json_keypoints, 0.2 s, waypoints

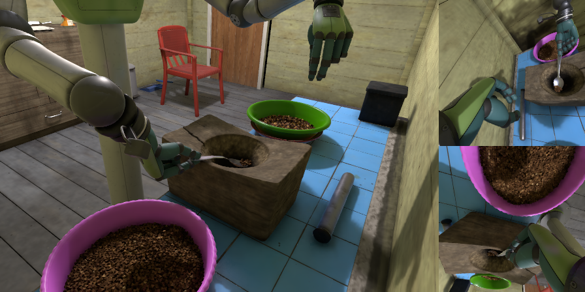R 655 -60 152, 4 97 -25, -15 -24 -96, 0, tips 15 40 124, 17 51 125, 6 45 63, -10 43 56, -22 42 51. L 713 218 306, 1 1 -100, -71 70 0, 23, tips 15 -28 125, 23 -66 126, 6 -66 125, -10 -40 66, -21 -39 59. Camera 1055 -327 448, -67 56 -48, 62 78 4
{"right": {"points": [650.6, -176.2, 182.3, 657.0, -57.7, 161.9, 654.0, -62.5, 142.7], "thumb": [15.4, 40.2, 123.7], "index": [17.0, 51.1, 125.1], "middle": [6.4, 44.8, 62.6], "ring": [-9.9, 43.3, 55.6], "little": [-21.9, 42.2, 50.7]}, "left": {"points": [712.4, 216.9, 425.7, 697.7, 232.7, 305.7, 728.3, 202.5, 305.7], "thumb": [14.8, -27.9, 124.5], "index": [23.4, -66.0, 125.7], "middle": [6.5, -65.8, 125.1], "ring": [-9.6, -39.9, 65.6], "little": [-21.1, -38.7, 59.2]}}

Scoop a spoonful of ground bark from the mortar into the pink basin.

{"right": {"points": [644.3, -190.1, 170.8, 652.7, -70.0, 168.7, 649.6, -71.8, 148.7], "thumb": [20.9, 63.7, 113.4], "index": [21.2, 28.0, 113.4], "middle": [6.5, 44.8, 62.6], "ring": [-10.0, 43.5, 55.4], "little": [-21.5, 42.1, 50.7]}, "left": {"points": [712.4, 216.8, 425.8, 697.6, 232.7, 305.8, 728.3, 202.4, 305.8], "thumb": [14.7, -27.8, 124.6], "index": [23.4, -66.1, 125.7], "middle": [6.4, -65.9, 125.1], "little": [-20.8, -38.8, 59.3]}}
